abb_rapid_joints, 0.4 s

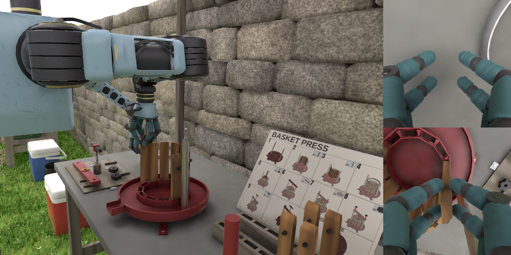R joints 91 1 -100 89 -87 78 150, 384 97 228, -2 4 -100, -47 88 4, 6, tips 18 -12 131, 19 11 131, -19 13 131, -19 -12 130. L joints 81 54 -123 62 -82 39 24, 553 472 64, 25 7 -97, 93 25 26, 26, tips 19 21 131, 19 -21 131, -19 -21 131, -19 21 131. Torso joints 728. Base. Camera -33 -768 493, 56 80 -22, 82 -57 3
T_ROB_R: MoveAbsJ [91.5,0.8,-99.5,88.9,-87.4,78.3,149.6], vmax, fine, tool0;
T_ROB_R: g_MoveTo 6.0;
T_ROB_R: Set_thumb [18.4,-11.6,130.9];
T_ROB_R: Set_index [18.6,10.5,131.2];
T_ROB_R: Set_middle [-18.6,12.5,130.6];
T_ROB_R: Set_ring [-18.6,-12.1,130.3];
T_ROB_L: MoveAbsJ [81.5,54.0,-122.5,61.6,-81.5,39.2,24.1], vmax, fine, tool0;
T_ROB_L: g_MoveTo 25.7;
T_ROB_L: Set_thumb [18.6,20.9,130.8];
T_ROB_L: Set_index [18.6,-21.0,131.3];
T_ROB_L: Set_middle [-18.6,-21.0,131.3];
T_ROB_L: Set_ring [-18.6,21.1,131.2];
Set_torso [728.0];
Set_base [0.0,0.0,0.0];

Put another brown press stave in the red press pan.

T_ROB_R: MoveAbsJ [89.2,0.0,-101.5,86.9,-89.1,76.2,149.4], vmax, fine, tool0;
T_ROB_R: g_MoveTo 0.0;
T_ROB_R: Set_thumb [19.0,-8.0,129.5];
T_ROB_R: Set_index [18.6,5.0,129.2];
T_ROB_R: Set_middle [-18.6,7.8,128.8];
T_ROB_R: Set_ring [-18.6,-8.0,128.7];
T_ROB_L: g_MoveTo 25.8;
T_ROB_L: Set_thumb [18.6,20.2,130.5];
T_ROB_L: Set_index [18.6,-21.1,131.6];
T_ROB_L: Set_middle [-18.6,-21.1,131.6];
T_ROB_L: Set_ring [-18.6,21.2,131.5];
